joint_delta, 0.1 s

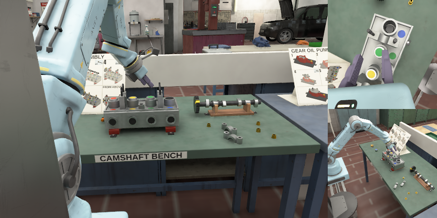R joints 15 39 15 92 -79 52 -93, 673 -156 178, 32 -53 -78, -86 -51 0, 42. Torso joints 503. Base. Camera -208 -170 395, 94 -4 -34, -5 -100 -2

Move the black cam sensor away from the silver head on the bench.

R483474517509498479479500 B500500500
